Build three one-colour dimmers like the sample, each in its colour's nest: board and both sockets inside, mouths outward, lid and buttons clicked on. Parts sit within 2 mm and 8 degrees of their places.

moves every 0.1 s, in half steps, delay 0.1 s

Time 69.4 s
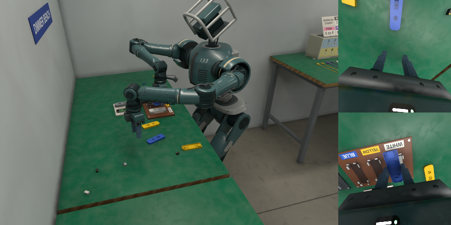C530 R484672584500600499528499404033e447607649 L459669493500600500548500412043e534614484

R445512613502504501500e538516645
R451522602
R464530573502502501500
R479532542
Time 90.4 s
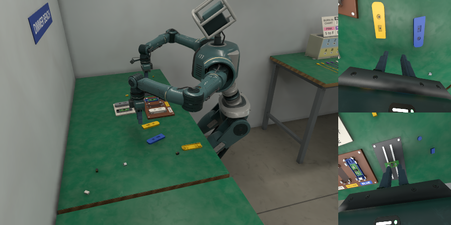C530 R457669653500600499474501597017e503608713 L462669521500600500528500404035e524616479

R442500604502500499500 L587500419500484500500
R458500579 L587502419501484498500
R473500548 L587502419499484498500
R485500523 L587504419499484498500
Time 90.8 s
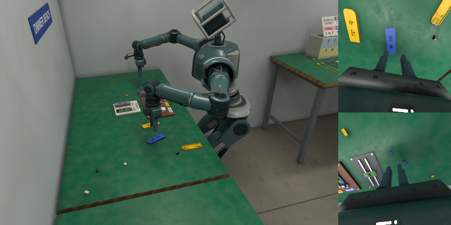C530 R445669675501600500474500597017e507610718 L481669503499600500540501408035e549618472

L584512423501482498500
Re498500499 L575534431500482500500e595512512
R501500498 L561554443500486500500e573512515
L539552461500490500500e547506512
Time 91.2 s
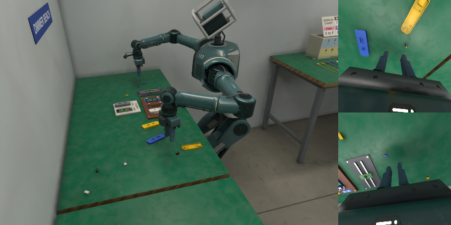C530 R443668678500600500474500597017e507610718 L499672486500600500552500414035e573620472

L520540481498492499500
L506522493
hold
L500500500
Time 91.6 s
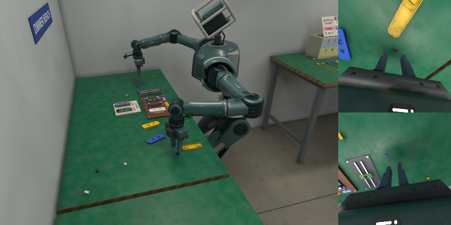C530 R443669678500600500474500597017e507610718 L505681481500600500556500417035e580621474

hold
L500502500501500498484
L500512500
L502520501500502500500
L501520498
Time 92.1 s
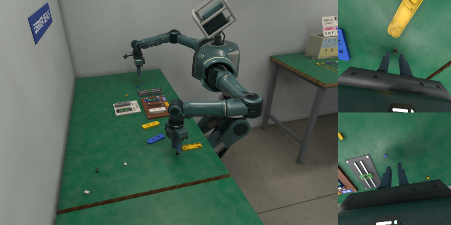C530 R443669678500600500474500597017e507610718 L505682481500600500556500417021e579621474

L501518498
L500514500
L500510500
hold
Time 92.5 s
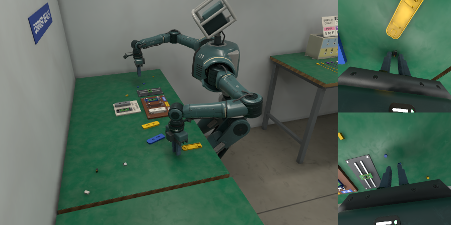C530 R443669678500600500474500597017e507610718 L505686481500600500556500417019e579620474

hold
L499500502502500501481
hold
L500500500500500500500
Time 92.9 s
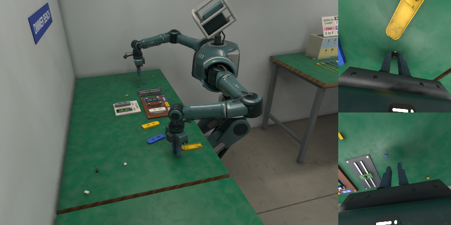C530 R443669678500600500474500597017e507610718 L505687481500600500556500417015e579620474

hold
hold
hold
L499482502500498500500
L495460509500494500500
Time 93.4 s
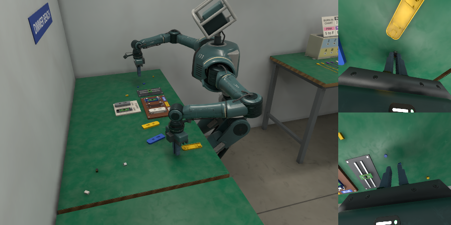C530 R443669678500600500474500597017e507610718 L505687481500600500556500417008e579620474

L485442535500478500500
L474440567500460500500
L461462595500444500500
L455488610501432498500
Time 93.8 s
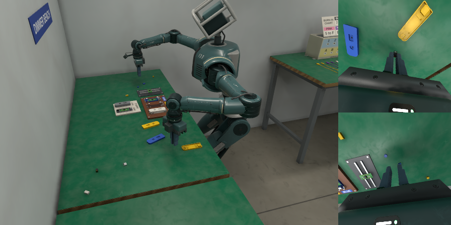C530 R443668678500600500474500597017e507610718 L502676489500600500569500428008e575620473

L453498615502426501500
L452500617502426501500
L454500618502424501500
Re502500501 L454500620502424501500e375490521
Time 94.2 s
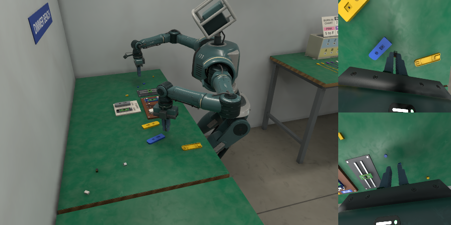C530 R443668678500600500474500597017e507610718 L492674514500600500596500472008e553619471

L457500617501426502500
L456498618501426502500
L458502619502426501500
L458500619502424501500
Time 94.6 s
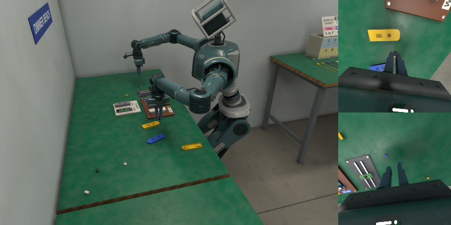C530 R443669678500600500474500597017e507610718 L482674540500600500596500528008e525617479

L460500620502426501500e392492582
L462500620502426501500e401488594
L462500620501424502500
L462500620501426502500
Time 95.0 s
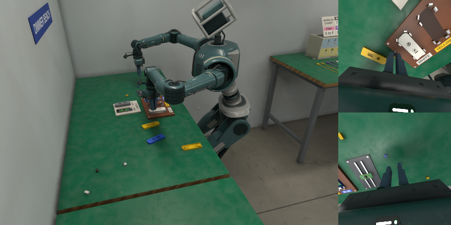C530 R443668678500600500474500597017e507610718 L474674567501600500566500575008e500615497

L464498621502426501500
L466500621502426501500
L467504617502428501500
L470510608502432501500
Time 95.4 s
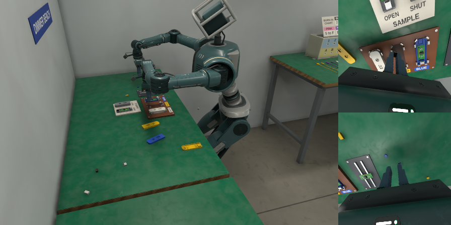C530 R443668678500600500474500597017e507610718 L466674593500600499516501599008e486615522

L478522575502448501500
L487528538501466502500
L494520513501482502500
L497506503
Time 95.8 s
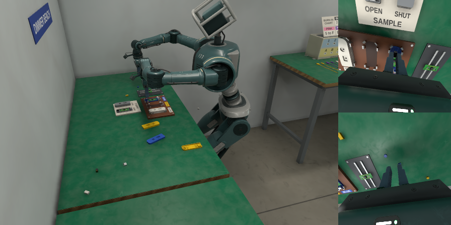C530 R443669678500600500474500597017e507610718 L461678610500600500477500597008e481617539

hold
hold
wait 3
L499500498
hold
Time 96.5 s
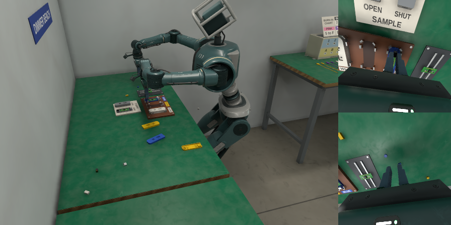C530 R443669678500600500474500597017e507610718 L461679611500600500475500597008e481618539

hold
hold
L500508500
L499514498
L499516498
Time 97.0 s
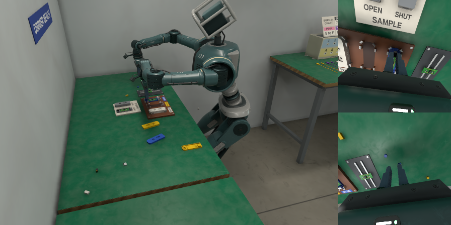C530 R443669678500600500474500597017e507610718 L461680611499600500475500597008e481618539

L501512498
L500510500
L500508500
L500508500
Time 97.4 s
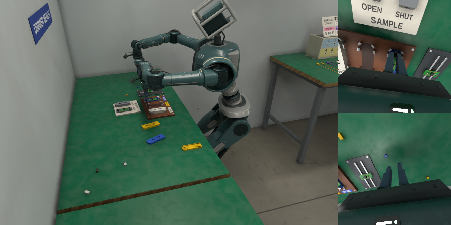C530 R443668678500600500474500597017e507610718 L461682610499600500474500597008e481619538

L500510500
hold
hold
L500504500
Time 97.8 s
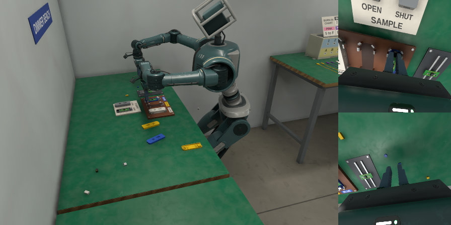C530 R443668678500600500474500597017e507610718 L461683610499600500474500597008e481619539

L502498501
L500496500
L500494500
hold
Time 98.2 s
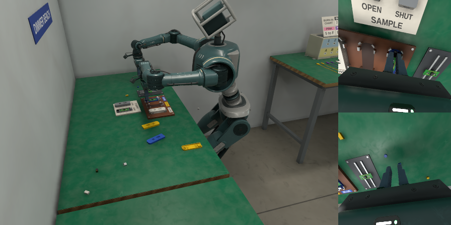C530 R443669678500600500474500597017e507610718 L461682610500600500475500597008e481619539

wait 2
L502502501
L502504501
L501506502
L499508502501500498500
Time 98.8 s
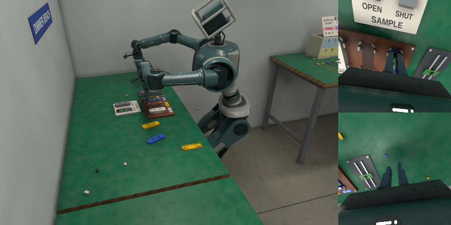C530 R443668678500600500474500597017e507610718 L461682610500600500474500597008e481619539

L500508500
L500506500
L500504500
hold
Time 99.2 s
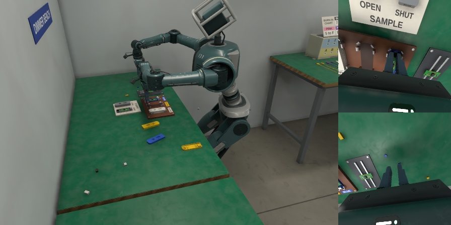C530 R443669678500600500474500597017e507610718 L461684611500600500474500597008e481620539

hold
hold
L500500500500500500510
L500500500500500500505
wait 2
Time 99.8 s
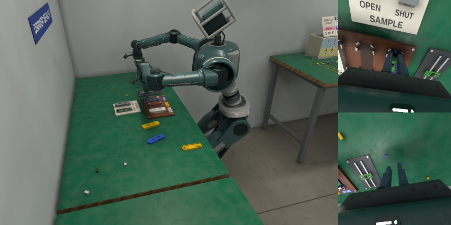C530 R443669678500600500474500597017e507610718 L461684611500600500474500597013e481620539

hold
hold
L501480498
L502460488500500500540
L509456448500496500540
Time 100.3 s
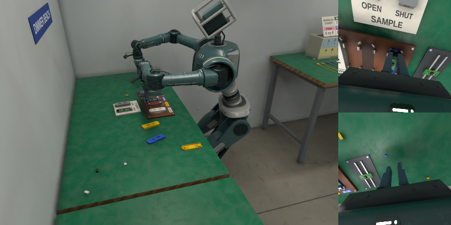C530 R443669678500600500474500597017e507610718 L461681610500600500475500597013e481619539

L517462407500492500539
L523476382500488500500e536478388
L526492372498486499500
L524500370498486499500
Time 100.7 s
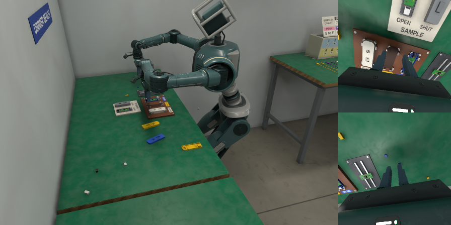C530 R443668678500600500474500597017e507610718 L465674589500600501468499595048e486614521

L524500370498486499500
L524500370499484498500
L524502370501484498500
L525502368500486500500
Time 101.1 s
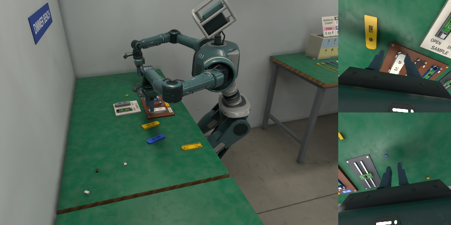C530 R443669678500600500474500597017e507610718 L470674561500600500457500590056e501615497

L527500368498486499500
L526500372498484499500
L524504371498484499500
L522516377498486499500
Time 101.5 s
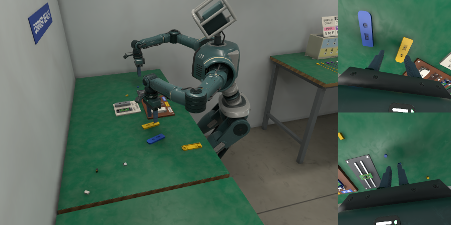C530 R443669678500600500474500597017e507610718 L476674532500600500447500585056e524617479

L521526389501486498500
L515534423500490500500
L508536459498494499500
L503522484498496499500
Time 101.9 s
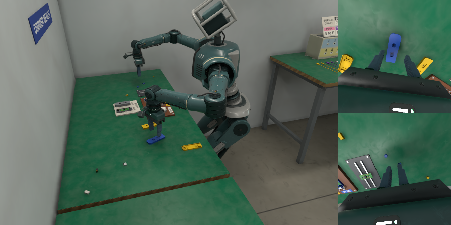C530 R443668678500600500474500597017e507610718 L480680512500600500440500580056e543619473

hold
hold
hold
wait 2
L499500502
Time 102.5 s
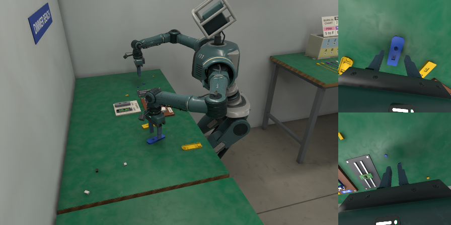C530 R443669678500600500474500597017e507610718 L480682510500600500439500579056e544619472

hold
L499500502
hold
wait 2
L500510500500500500488
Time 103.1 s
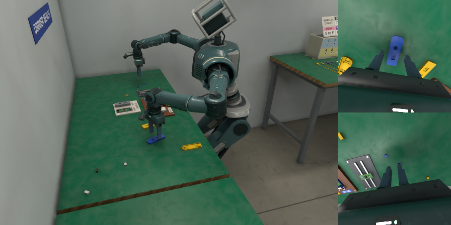C530 R443669678500600500474500597017e507610718 L480682511500600500439500579056e544619472

L500520500
L500524500
L500522500
L500516500
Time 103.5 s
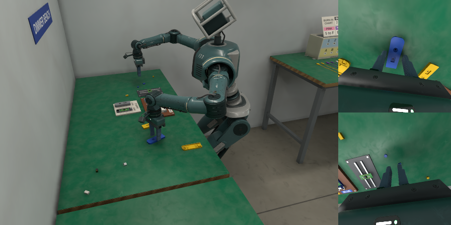C530 R443669678500600500474500597017e507610718 L480686511500600500439500579044e543620473

L500510500
hold
hold
L500500500500500500482
hold
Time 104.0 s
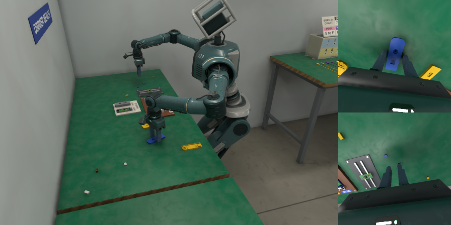C530 R443669678500600500474500597017e507610718 L480688511500600500439500579044e543620473

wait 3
L500500500500500500491
hold
hold
L499482502
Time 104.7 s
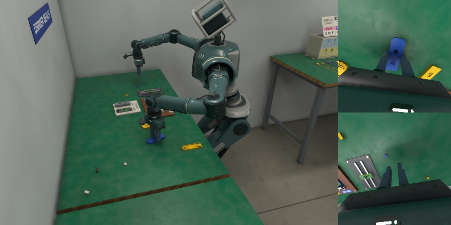C530 R443669678500600500474500597017e507610718 L480688511500600500439500579033e543620473

L500462508
L497446537500504500500
Re502500501 L494438569500508500500e457484510
L491456593500510500500e431480521
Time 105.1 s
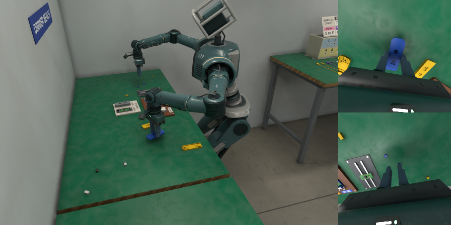C530 R443668678500600500474500597017e507610718 L479680514500600500440500580033e541619473

L486480609500512500500
L488494616501514498500
L488498617502514499500
L488500617502512501500
